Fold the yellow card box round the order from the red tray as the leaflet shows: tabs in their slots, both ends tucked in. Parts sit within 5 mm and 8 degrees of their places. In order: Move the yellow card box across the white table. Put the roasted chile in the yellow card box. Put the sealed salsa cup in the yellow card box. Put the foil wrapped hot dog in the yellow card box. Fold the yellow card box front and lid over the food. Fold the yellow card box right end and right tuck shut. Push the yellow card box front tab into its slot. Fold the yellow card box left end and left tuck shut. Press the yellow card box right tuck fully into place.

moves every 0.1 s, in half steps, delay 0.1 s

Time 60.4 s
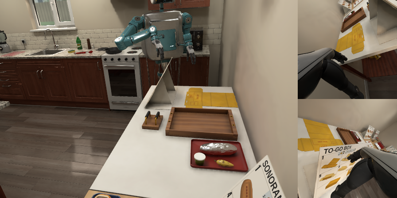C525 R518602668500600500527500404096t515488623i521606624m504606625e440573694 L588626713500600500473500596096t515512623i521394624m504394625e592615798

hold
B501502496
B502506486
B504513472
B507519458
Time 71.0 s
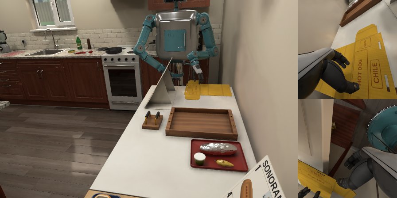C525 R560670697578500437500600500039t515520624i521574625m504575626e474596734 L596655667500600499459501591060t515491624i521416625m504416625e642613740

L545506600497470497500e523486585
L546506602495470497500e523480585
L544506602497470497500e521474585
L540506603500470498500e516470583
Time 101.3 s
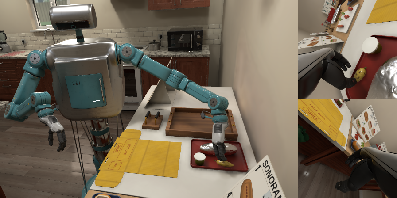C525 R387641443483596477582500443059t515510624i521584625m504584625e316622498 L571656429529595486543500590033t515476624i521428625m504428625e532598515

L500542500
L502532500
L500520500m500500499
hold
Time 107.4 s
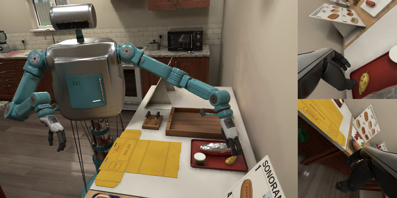C525 R387641443483596477582500443059t515510624i521584625m504584625e316622498 L579648429517599500483503599039t515480624i521427625m504426625e533594514

L503504506499466510500
L503504506499466510500
L503504506499466510500
L504504504499468508500
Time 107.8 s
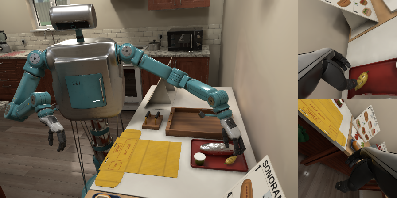C525 R387641443483596477582500443059t515510624i521584625m504584625e316622498 L580649431509600503458501591039t515480624i521427625m504426625e533595514

L504502504499474506500
L502502502500482504500
L502502502500490502500
hold
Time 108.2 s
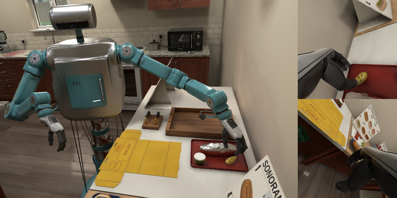C525 R387641443483596477582500443059t515510624i521584625m504584625e316622498 L581649431504600504444499583039t515480624i521427625m504426625e533596514

L500500500
hold
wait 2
L500522500
L498544498
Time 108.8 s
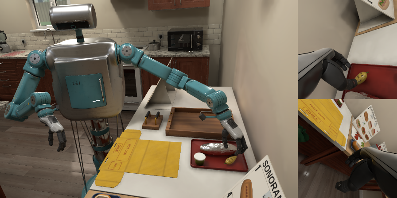C525 R387641443483596477582500443059t515510624i521584625m504584625e316622498 L581651431504600504443499582039t515480624i521427625m504426625e532596513

L498558498
L500556500
L500546500
L500532500
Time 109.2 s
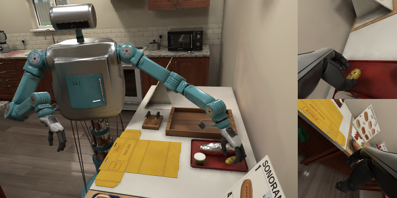C525 R387641443483596477582500443059t515510624i521584625m504584625e316622498 L581661431504600504443499582039t515480624i521427625m504426625e529599511

L500518500500500500500
hold
hold
Lt500498500i500502500m500503500
Lt500495500i500504500m500505500
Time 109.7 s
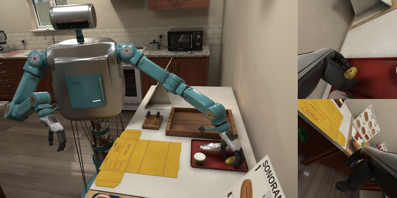C525 R387641443483596477582500443059t515510624i521584625m504584625e316622498 L580665431504600504443499582039t515480624i521427625m504426625e528601509

Li500504500m500505500
Lt500496500i500504500m500505500
Lt500497500i500504500m500505500
Lt500497500i500504500m500505500
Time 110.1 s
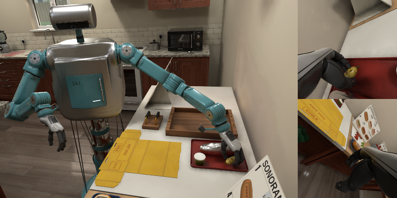C525 R387641443483596477582500443059t515510624i521584625m504584625e316622498 L580665431504600504443499582028t515475624i521432625m504433625e528601509

Lt500497500i500504500m500505500
Lt500501500i500504500m500501500
Lt500496499i500502499m500501499
Lt500491498i500504499m500502499
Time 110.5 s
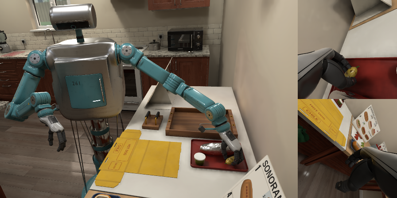C525 R387641443483596477582500443059t515510624i521584625m504584625e316622498 L580665431504600504443499582025t515475624i521435625m504436625e528600509

Lt501486497i500506498m500504498
hold
Lt501488497i500508498m500505498
hold
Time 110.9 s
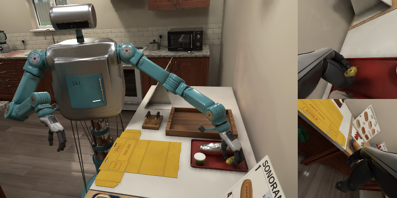C525 R387641443483596477582500443059t515510624i521584625m504584625e316622498 L580665431504600504443499582022t516472624i521435625m504436625e528600509

hold
L500472500
L500444500e522478522
L500422498500502500500
L499414492500506500500
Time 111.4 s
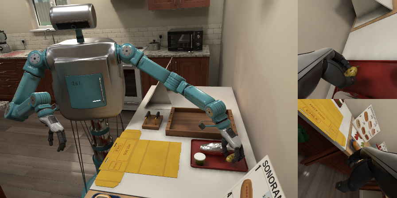C525 R387641443483596477582500443059t515510624i521584625m504584625e316622498 L581659431504600504443499582021t516472624i521436625m504437625e530598511

L496410476500516500500
L493410461500524500500
L490418453500532502500
L482432452502536502500
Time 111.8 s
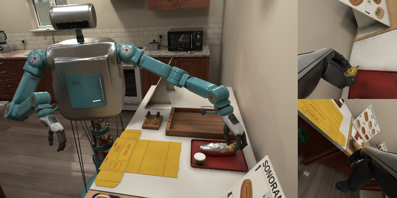C525 R387641443483596477582500443059t515510624i521584625m504584625e316622498 L579638425504600503454499589021t516472624i521436625m504437625e533590507

L471446459500538500500
L458458470500538500500
L443472485500538500500
L428484498500538500500
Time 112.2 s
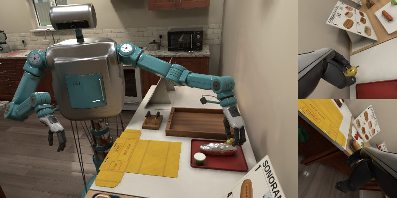C525 R387641443483596477582500443059t515510624i521584625m504584625e316622498 L574628418505600502477499597021t516472624i521436625m504437625e531586502

L417496509500538500500
L413500513500536500500
L408502514500536502500
L408502516500538502500
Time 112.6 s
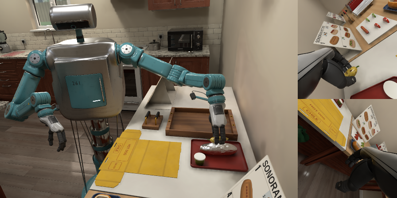C525 R387641443483596477582500443059t515510624i521584625m504584625e316622498 L555626420506600501508499600021t516472624i521436625m504437625e534590510

L410504518500538502500
L412506521500538502500
L414508525502538502500e506502525
L413512529502538502500
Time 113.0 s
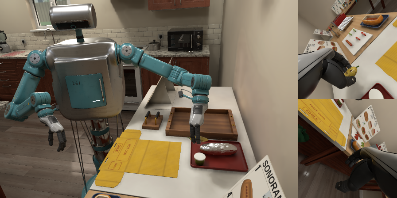C525 R387641443483596477582500443059t515510624i521584625m504584625e316622498 L538627423506600499532499595021t516472624i521436625m504437625e534592515

L415514533500538502500
L419516537500536502500
L420518541500536500500
L420520543502538500500
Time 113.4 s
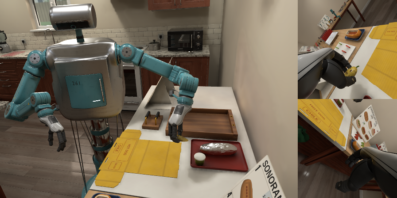C525 R387641443483596477582500443059t515510624i521584625m504584625e316622498 L520629430505600497557499582021t516472624i521436625m504437625e536593520

L422520544502538502500
L422522544500538502500
L422522544500538500500
L422520546502538500500
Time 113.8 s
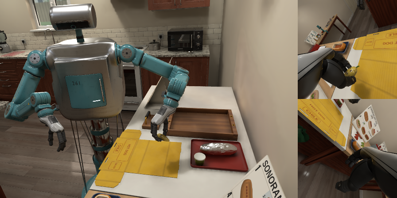C525 R387641443483596477582500443059t515510624i521584625m504584625e316622498 L504634440505600496577499563021t516472624i521436625m504437625e536595524

L422520546502538502500
L422520544500538502500
L422520544500536500500
L422520544500536500500
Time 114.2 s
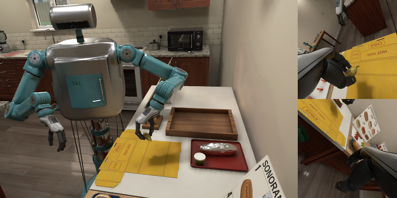C525 R387641443483596477582500443059t515510624i521584625m504584625e316622498 L487638450504600495592499539021t516472624i521436625m504437625e534598525

L424520544502538500500
L424520544502538502500
L422520544500538502500
L422520544500538500500
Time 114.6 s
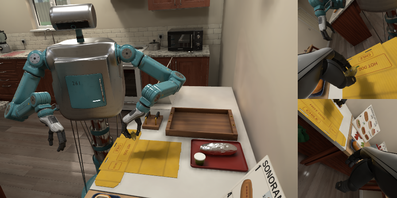C525 R387641443483596477582500443059t515510624i521584625m504584625e316622498 L469643461502600495600499510021t516472624i521436625m504437625e529605521

L424518542500536500500
L430518540500534500500
L443514533500528500500
L460510523500520500500
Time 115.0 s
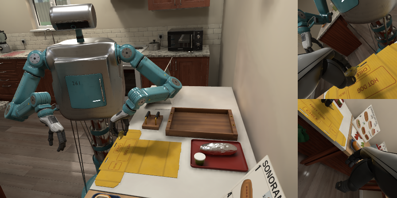C525 R387641443483596477582500443059t515510624i521584625m504584625e316622498 L454647470501600494599498484021t516472624i521436625m504437625e523611517

L479504512
L494502503
L500500500502500502500
hold
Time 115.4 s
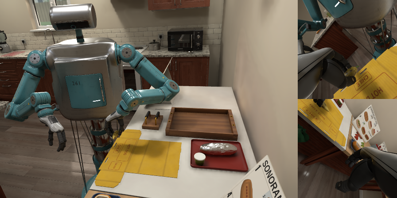C525 R387641443483596477582500443059t515510624i521584625m504584625e316622498 L450648472501600494597498477021t516472624i521436625m504437625e522612516

hold
L500520498
L502542498
L502558498
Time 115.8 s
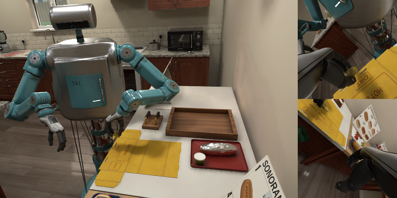C525 R387641443483596477582500443059t515510624i521584625m504584625e316622498 L450651472500600495597499477021t516472624i521436625m504437625e521613517

L502562498
L502552500t501488497m501504499
L500536500
L500526500
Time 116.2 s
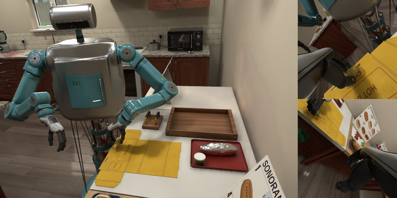C525 R387641443483596477582500443059t515510624i521584625m504584625e316622498 L451661472500600495597499477021t516472624i521436625m504437625e520615519

L500520500t501491498i499506498m500503499
L500510500t500497500i500502500m500501500
Lt500501500i500499500m500499500
Lt500501500i500499500
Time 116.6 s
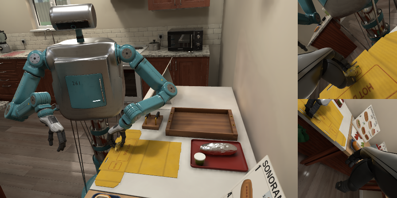C525 R387641443483596477582500443059t515510624i521584625m504584625e316622498 L451665472500600495597499477023t515473624i521435625m505436625e519616520

Lt500501500i500498500m500498500
Lt500502500i500498500m500497500
Lt500506500i500494500m500493500
Lt500506500i500494500m500493500
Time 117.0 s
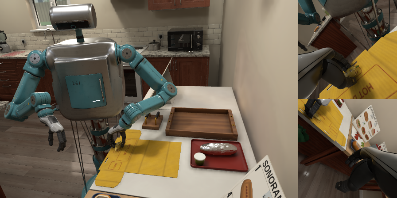C525 R387641443483596477582500443059t515510624i521584625m504584625e316622498 L451666472500600495597499477030t515477624i521431625m505432625e519617520

Lt500503500i500495500
Lt500501500
Lm499499500
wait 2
L500474500
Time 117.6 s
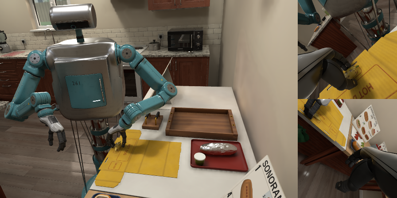C525 R387641443483596477582500443059t515510624i521584625m504584625e316622498 L451666472500600495597499477039t515480624i522427625m504426626e519617520

L500446500
L506424497
L515418491500494500500t500502500i500497500m500497500e517478487
L540430477500484500500t500508500i500492500m500492500
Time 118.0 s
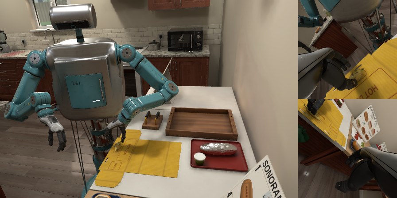C525 R387641443483596477582500443059t515510624i521584625m504584625e316622498 L451656472500600494597499477039t515480624i522426625m504426626e521614518

L567452466502474500500t500512500i500488500m500488500
L586474457502466500500
L590490453502462502500
L592498452502462502500
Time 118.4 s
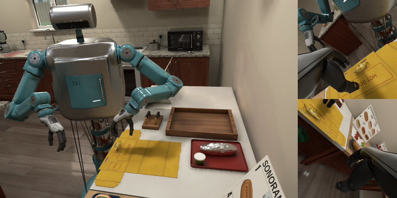C525 R387641443483596477582500443059t515510624i521584625m504584625e316622498 L466644464501600495600499498062t515491624i522415625m504415626e529605521

L594498452500464500500
L594498452500464500500
L594498454502462500500
L596498458502462500500
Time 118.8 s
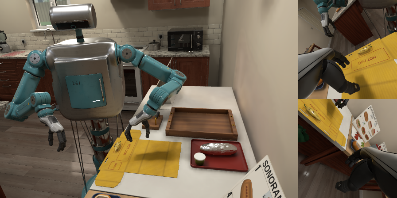C525 R387641443483596477582500443059t515510624i521584625m504584625e316622498 L485644453500600496597501525063t515492624i522414625m504414625e533599524

L598496460500462500500
L600496462500462500500
L599496466500462500500
L601496468500462498500
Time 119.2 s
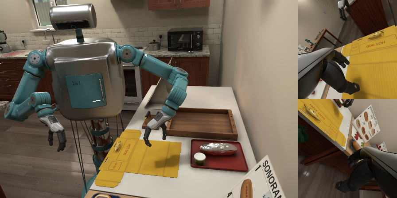C525 R387641443483596477582500443059t515510624i521584625m504584625e316622498 L506643444500600498586501551063t515492624i522414625m504414625e535596525

L601496470502462498500
L601494474502462500500
L600494478500462500500
L600494482500464500500
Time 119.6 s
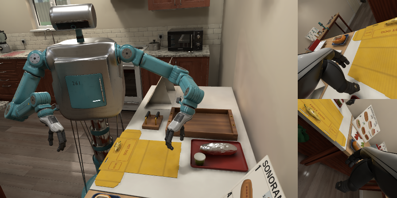C525 R387641443483596477582500443059t515510624i521584625m504584625e316622498 L527642438500600499568501573063t515492624i522414625m504414625e536594523

L594494486500466500500
L575496488500472500500
L553498492500480498500
L528498498
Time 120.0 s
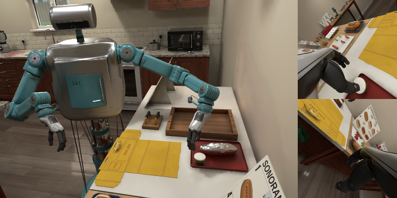C525 R387641443483596477582500443059t515510624i521584625m504584625e316622498 L545641435500600499550501586063t515492624i522414625m504414625e536593520

hold
L500500500
hold
hold
hold
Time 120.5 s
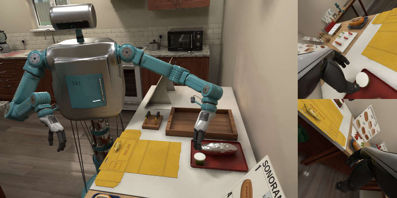C525 R387641443483596477582500443059t515510624i521584625m504584625e316622498 L547641434501600499548500588063t515492624i522414625m504414625e536593520

L500520500502498500500
L500542500
L500562500
L500570502
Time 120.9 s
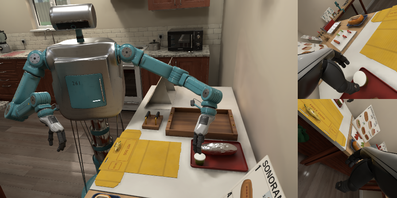C525 R387641443483596477582500443059t515510624i521584625m504584625e316622498 L547646434500600500548500588063t515492624i522414625m504414625e535594520

L498566502
L500556500500500500500
L500542500
L500528500
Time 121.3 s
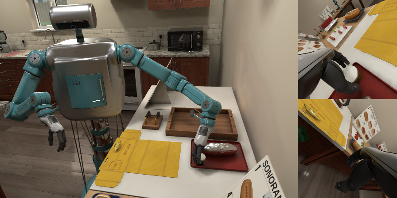C525 R387641443483596477582500443059t515510624i521584625m504584625e316622498 L547661435500600500548500588063t515492624i522414625m504414625e531601517

L500514500500500500500
hold
hold
L500500500t500496500i500503500m500503500
Lt500494500i500505500m500505500
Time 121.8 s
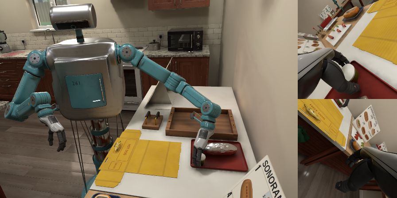C525 R387641443483596477582500443059t515510624i521584625m504584625e316622498 L547662435500600500548500588063t515492624i522414625m504414625e530602516

Lt500494500i500505500m500505500
Lt500495500i500505500m500505500
Lt500496500i500505500m500505500
Lt500496500i500505500m500505500
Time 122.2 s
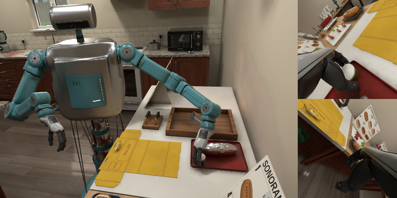C525 R387641443483596477582500443059t515510624i521584625m504584625e316622498 L547662435500600500548500588050t515485624i521420625m504420626e530602516

Lt500496500i500505500m500506500
Lt500496500i500505500m500505500
Lt500496500i500505500m500506500
Lt500501500i500505500m500503500
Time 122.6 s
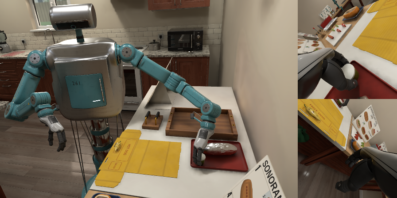C525 R387641443483596477582500443059t515510624i521584625m504584625e316622498 L547662435500600500548500588040t515482625i522427626m504427626e530602516

Lt500497499i500502499m500501499
Lt500492499i499503499m500501499
Lt501487498i499504499m500502499
Lt501489498
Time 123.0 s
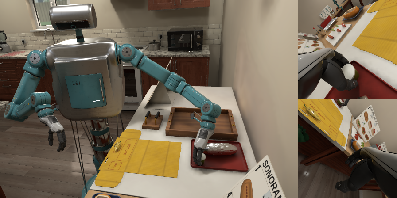C525 R387641443483596477582500443059t515510624i521584625m504584625e316622498 L547662435500600500548500588039t515481624i521428625m504427625e530602516

Lt501489498i500507499m501505499
Lt500490499
hold
L500496500
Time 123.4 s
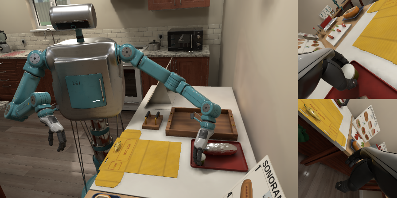C525 R387641443483596477582500443059t515510624i521584625m504584625e316622498 L547662435500600500548500588038t515480624i521428625m504428625e530602516

L500474500
L498448500
L488430499
L470426499
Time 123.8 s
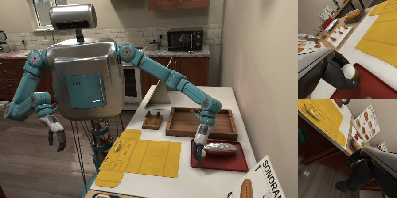C525 R387641443483596477582500443059t515510624i521584625m504584625e316622498 L546653434500600500547500588038t515481624i521428625m504428625e533598519

L440444499
L414468499
L400488499
L396496501
